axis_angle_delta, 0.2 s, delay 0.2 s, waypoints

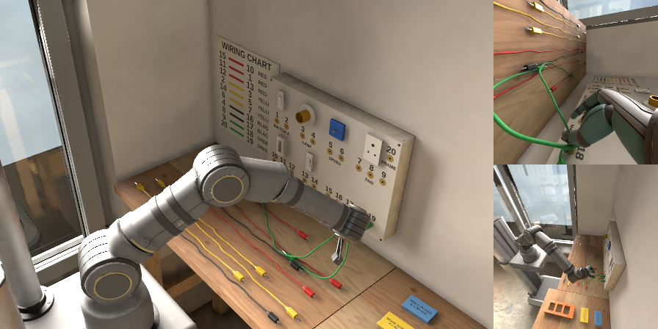R 607 -74 134, 66 5 -75, -6 100 1, 15, tips 11 19 105, 13 55 106, 5 37 63. Base. Camera -183 -690 993, 52 64 -57, 78 -63 0

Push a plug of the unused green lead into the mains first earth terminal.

position: -2.8 0.0 1.6; rotation: 0.15 0.85 0.50 0.2; gripper: 1.1; thumb: 0.2 0.3 0.0; index: 0.0 0.0 0.0; middle: 0.0 0.0 0.0
base: 0.0 0.0 0.0
